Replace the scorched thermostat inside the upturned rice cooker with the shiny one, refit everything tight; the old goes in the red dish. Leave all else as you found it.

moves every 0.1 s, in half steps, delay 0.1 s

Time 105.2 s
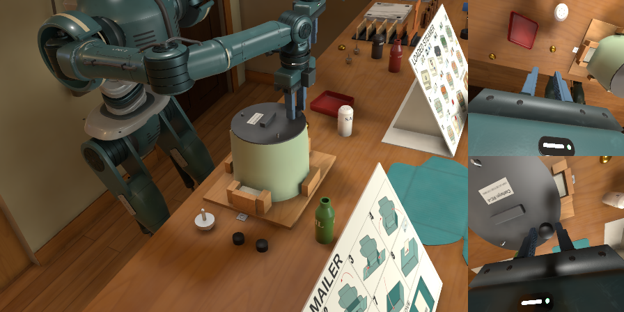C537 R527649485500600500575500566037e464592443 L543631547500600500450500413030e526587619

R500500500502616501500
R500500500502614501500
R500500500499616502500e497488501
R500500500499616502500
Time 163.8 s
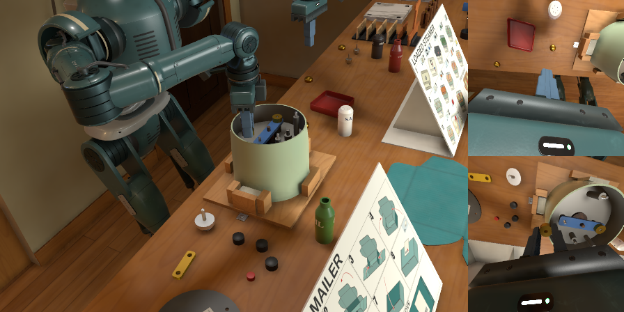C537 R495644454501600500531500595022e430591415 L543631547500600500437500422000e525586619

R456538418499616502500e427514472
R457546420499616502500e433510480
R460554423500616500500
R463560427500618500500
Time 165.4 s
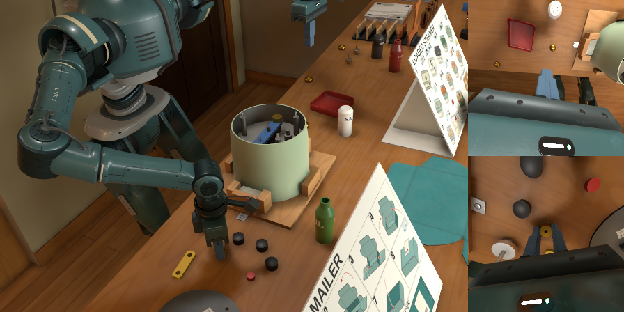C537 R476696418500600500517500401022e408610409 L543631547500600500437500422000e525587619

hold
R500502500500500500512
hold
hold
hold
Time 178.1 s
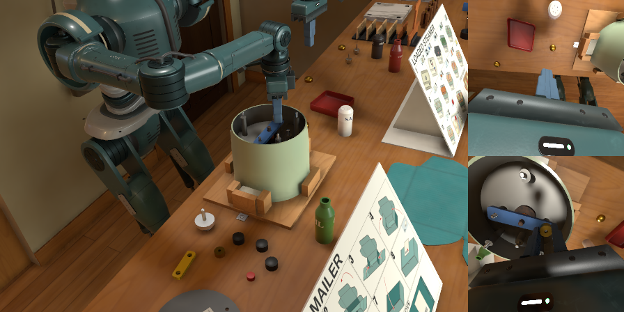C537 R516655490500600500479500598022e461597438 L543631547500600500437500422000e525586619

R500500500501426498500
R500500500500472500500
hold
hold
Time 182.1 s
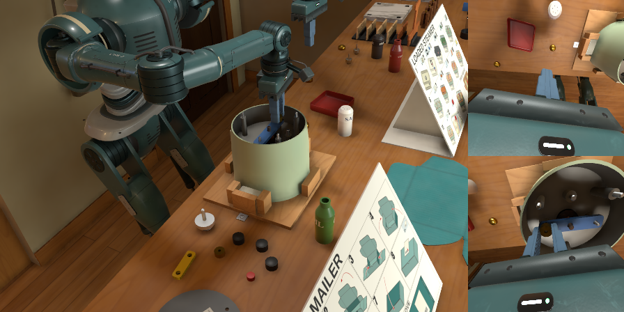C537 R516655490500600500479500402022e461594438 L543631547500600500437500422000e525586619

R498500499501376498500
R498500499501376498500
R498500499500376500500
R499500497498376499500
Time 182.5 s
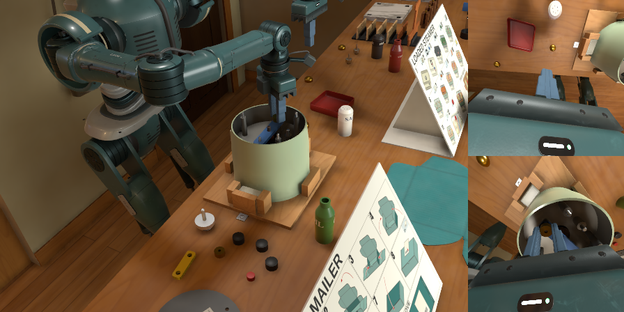C537 R516655490500600500563500422022e461595438 L543631547500600500437500422000e525586619

R499500497498378499500
R499500497500380500500
R501500498500378500500
R501500498500378500500
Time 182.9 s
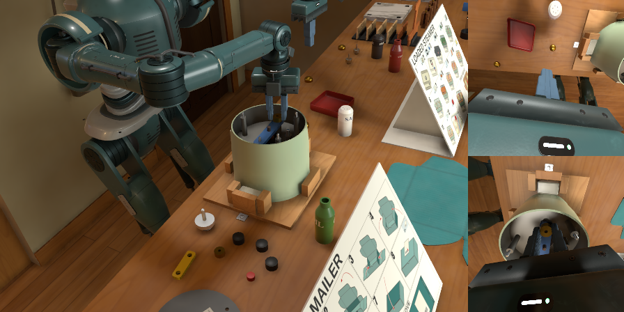C537 R516655490500600500600500500022e461596438 L543631547500600500437500422000e525586619

R501500498501376498500
R501500498501378498500
R501500498501378498500
R501500498501378498500
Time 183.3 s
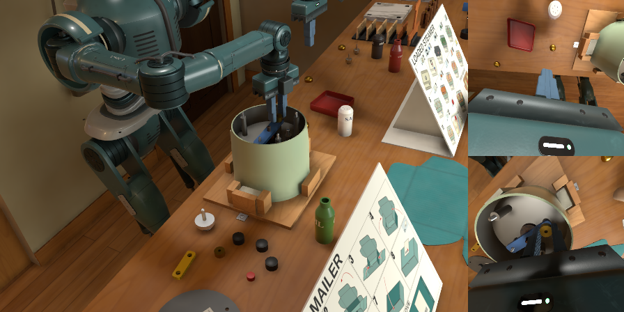C537 R515655490499600500563500578022e461597438 L543631547500600500437500422000e525586619

R501500498501378498500
R501500498501376498500e500492500
R501500498501376498500
R501500498500386500500
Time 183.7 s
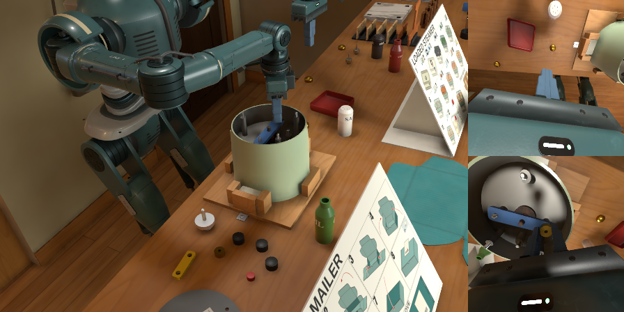C537 R515655490500600500479500598022e461596438 L543631547500600500437500422000e525586619

R501500498500426500500
hold
hold
R500500500500500500500
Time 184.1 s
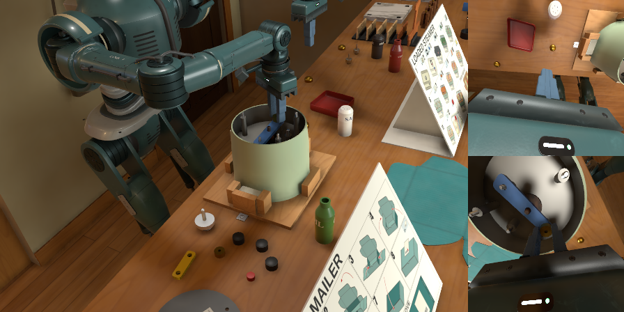C537 R515655490500600500448500586022e461597438 L543631547500600500437500422000e525586619

R500500500500500500512
R500500500500504500500
R500500500500516500500
R500500500500552500500
R500500500500590500500
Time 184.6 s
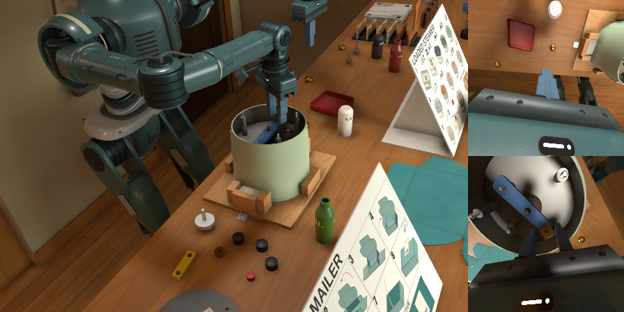C537 R515655490500600500456500590034e461597438 L543631547500600500437500422000e525586619

R500500500500610500500
R500500500500614500500
R500500500500616500500
R500500500500616500500
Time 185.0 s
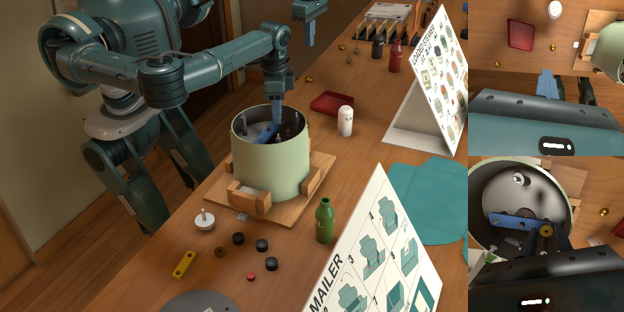C537 R515655490500600500523500597034e461597438 L543631547500600500437500422000e525586619

R500500500500614500500
R499500502500616500500
R499500502502616501500
R500500500502616501500
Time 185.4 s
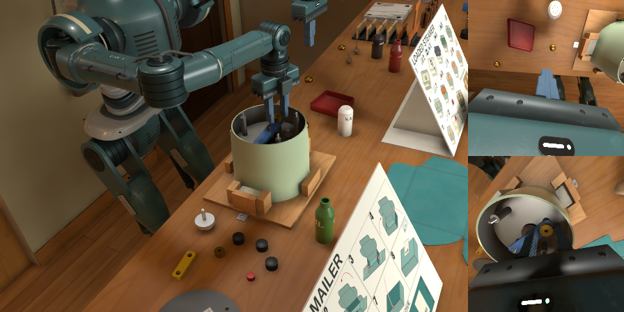C537 R515655490500600500592500539034e461596438 L543631547500600500437500422000e525586619

R501500498500616500500
R500500500500614500500
R501500503500616500500
R500500500500614500500
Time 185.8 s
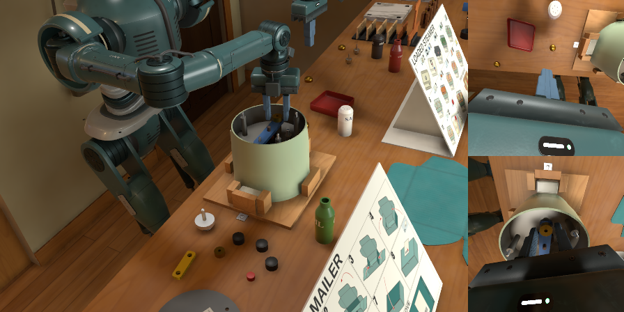C537 R515655490500600500590500457034e461596438 L543631547500600500437500422000e525586619

R500500500500614500500e501488503
R500500500500616500500
R500500500500616500500
R500500500502616501500
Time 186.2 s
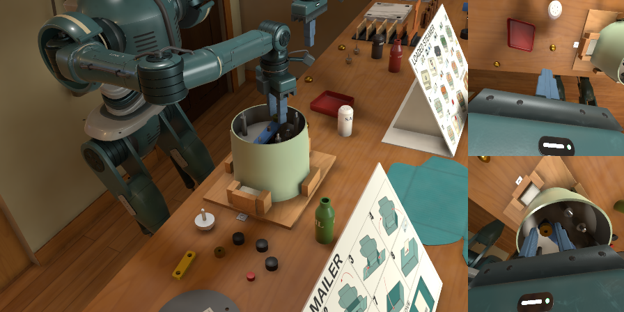C537 R515655490500600500529500404034e461594438 L543631547500600500437500422000e525587619

R500500500502614501500
R500500500500616500500
R500500500499614502500
R500500500500606500500
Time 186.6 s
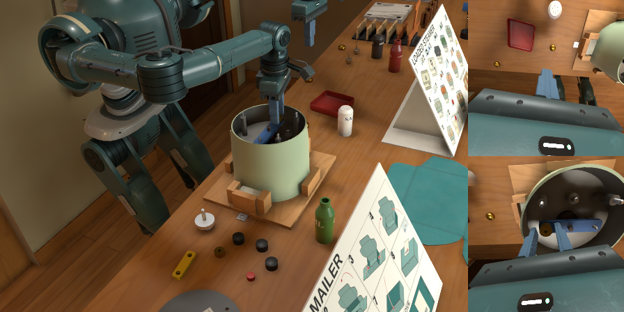C537 R515655490500600500457500410034e461594438 L543631547500600500437500422000e525587619

R501500498500568500500
R500500500500526500500
hold
hold
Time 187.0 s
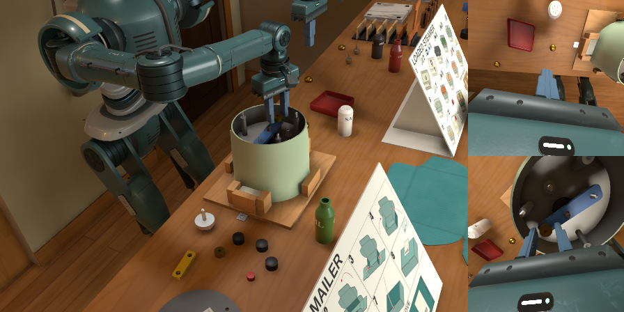C537 R515655490500600500418500443034e461594438 L543631547500600500437500422000e525587619

R500500500500496500466
R500500500500484500500
R500500500500448500500
R500500500500408500500
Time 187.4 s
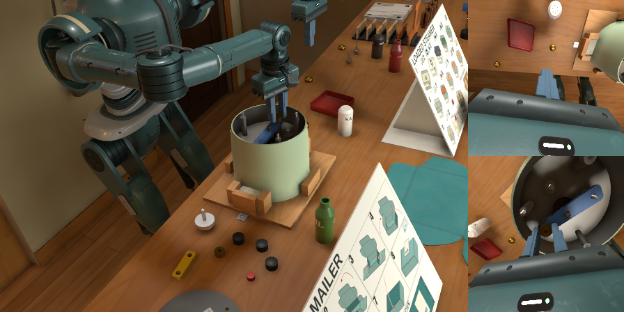C537 R515655490500600500424500435023e461594438 L543631547500600500437500422000e525587619

R500500500500390500500
R500500500500386500500
R500500500500384500500
R500500500500384500500
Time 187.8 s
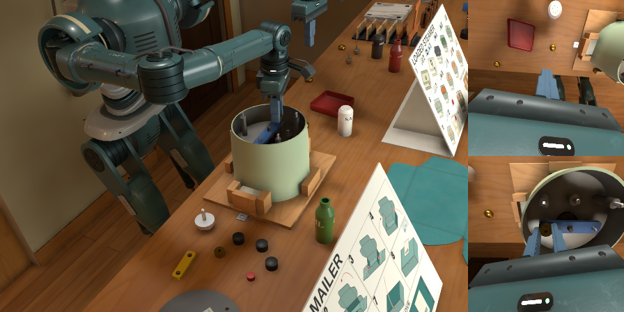C537 R515655490500600500492500400022e461595438 L543631547500600500437500422000e525587619

R500500500500384500500
R500500500501384498500
R500500500501386498500
R500500500500384500500
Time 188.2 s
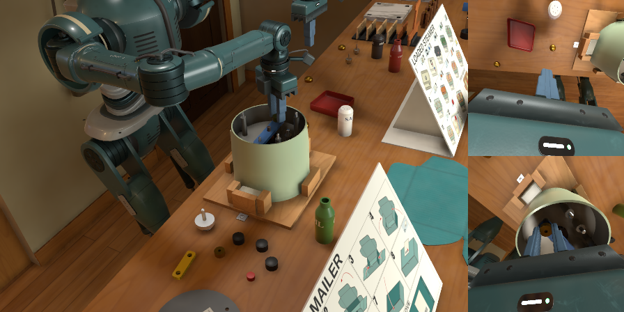C537 R515655490500600500569500427022e461596438 L543631547500600500437500422000e525587619

R500500500500384500500
R500500500500386500500e500498500
R500500500500384500500
R500500500500384500500
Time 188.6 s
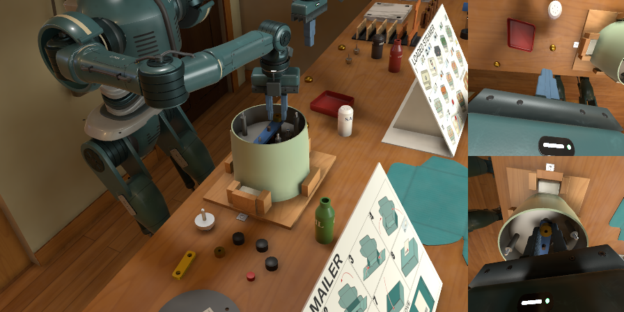C537 R516655490500600500600500502022e461596438 L543631547500600500437500422000e525586619

R500500500500384500500
R500500500500386500500
R500500500501386498500
R500498500501386498500
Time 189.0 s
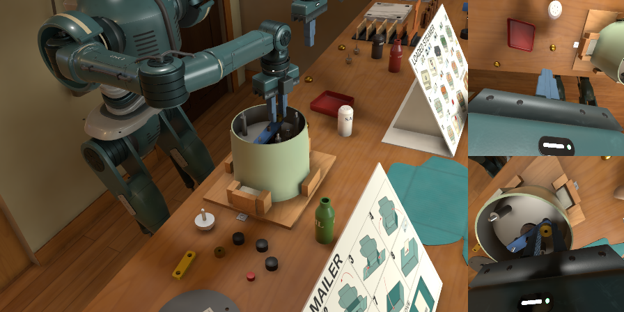C537 R516655490500600500565500576022e461597438 L543631547500600500437500422000e525586619

R500498500500386500500
R500498500500384500500
R500496500500382500500
R500496500500392500500
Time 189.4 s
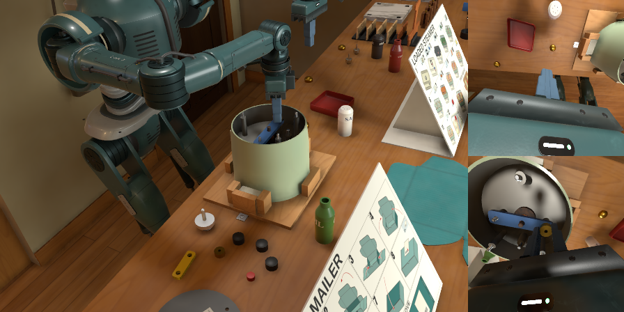C537 R516655490500600500487500599022e461597438 L543631547500600500437500422000e525586619

R500498500500432500500
hold
R500500500500496500500
hold
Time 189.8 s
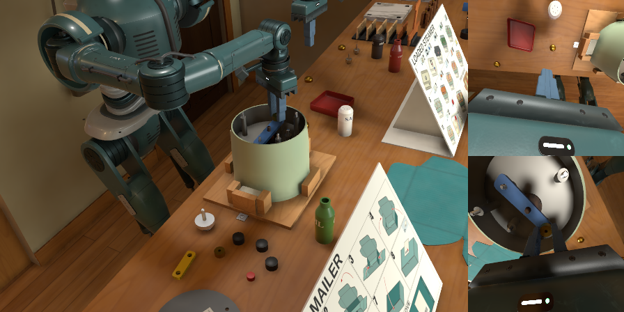C537 R515654490500600500448500586022e461597438 L543631547500600500437500422000e525586619

R500496500 L500500500500500500538
R500478500
R499458497500502500500
R494440485500514500500
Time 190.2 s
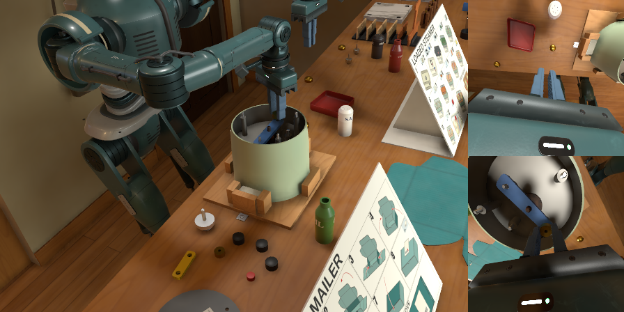C537 R515650490500600500449500586022e461595438 L543631547500600500437500422019e525586619

R488434466500530500500 L497500495500496500500
R477446429500550500500e454468453 L486496472500480500500
R465470396500566500500e435480436 L473494442500460500500
R458494374500574500500e417496426 L456498410501436498500
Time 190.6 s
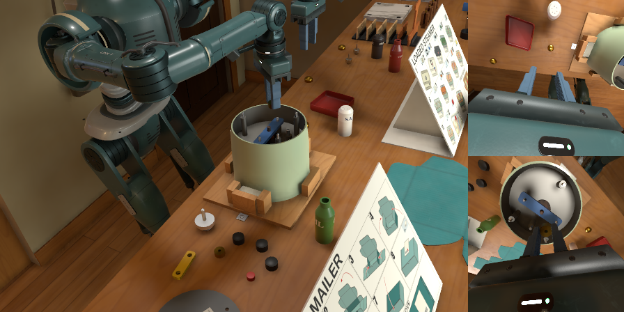C537 R511639476500600500480500598022e452589429 L540630541500600500449500414038e527585614

R456512374500574500500e417506434 L447508387501420498500
R459528377499574502500e418514443 L442514377500412500500
R460536379499574502500e421518453 L440518377500410500500
R461546382500574500500e423522460 L439522379498410499500
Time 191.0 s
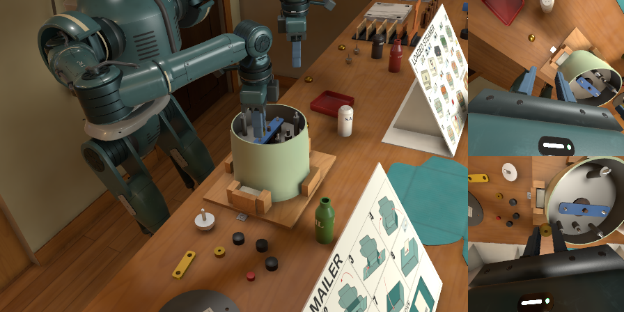C537 R502644450500600500534500594022e434592417 L528633516500600501507501400038e532580591

R461558384500576500500e427524467 L438526376498410499500
R465570391500576500500 L442528377498410499500
R468580399500576500500 L444530382500412500500e474496375
R471590410500574500500 L453528402498426499500
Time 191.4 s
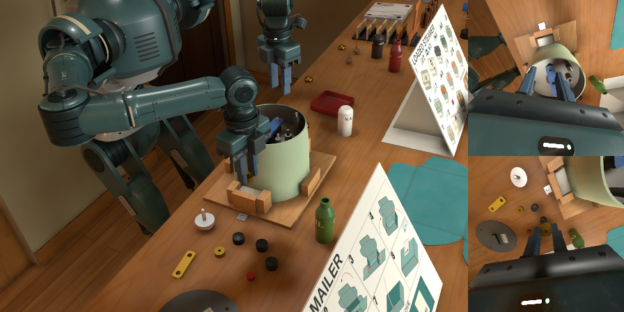C537 R494658427500600500579500562022e421598411 L515638491500600501566501425038e529579564

R473602422500574500500 L464526425498442499500
R480614441498574499500 L479522455498462499500
R487620456498572499500 L491518476498478499500
R492606474500560500500 L499510491498490499500
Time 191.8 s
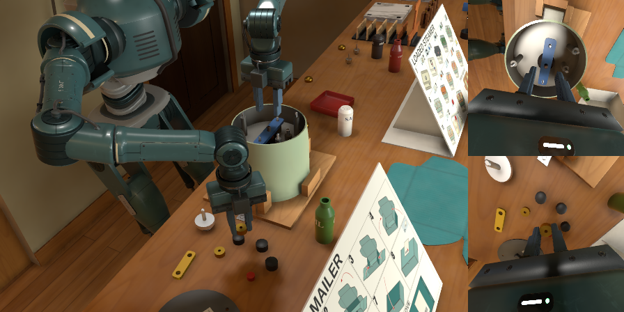C537 R490682413500600500599500512022e417607411 L510643479500600500586500449038e525580552

R497586489500544500500 L501504498
R501554498498522499500
R500530500498508499500
R502512501
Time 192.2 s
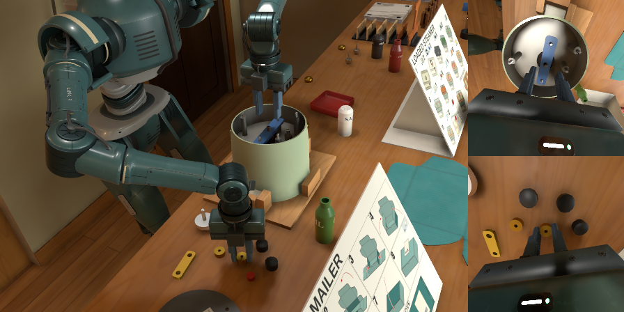C537 R489695412500600500600500491022e419613412 L510644479500600500587500450038e525581552

hold
hold
hold
L498532499
L498564499
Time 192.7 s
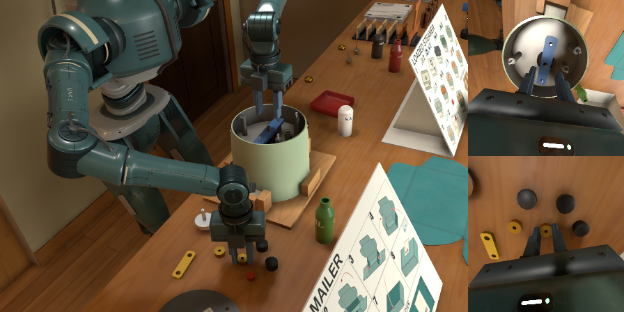C537 R489696412500600500600500491022e419613412 L510644479500600499587500450038e525582552

L496568501
L498548499
L500524500
hold
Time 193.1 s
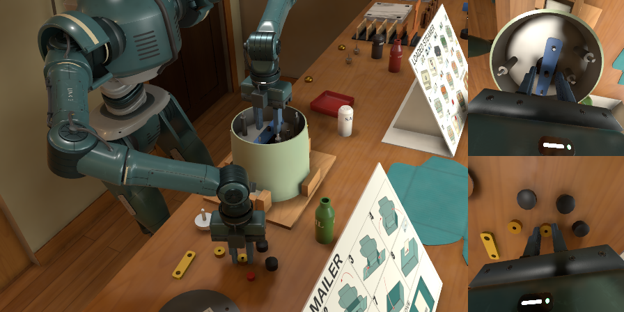C537 R489696412500600500600500491022e419613412 L509656479500600500586500450038e525587551

hold
hold
R498500499500500500514 L500500500500500500462
hold
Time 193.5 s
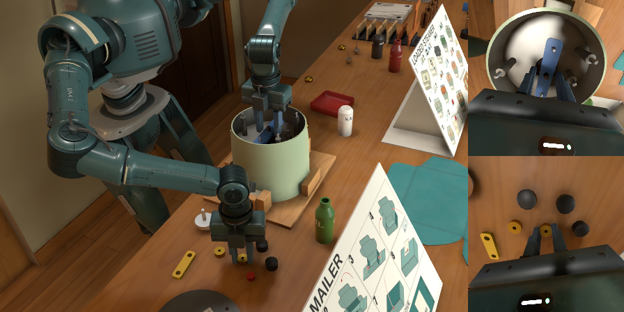C537 R489696412500600500600500491025e419613412 L509657479500600500587500450032e525587551

hold
hold
L500496500
L500482500
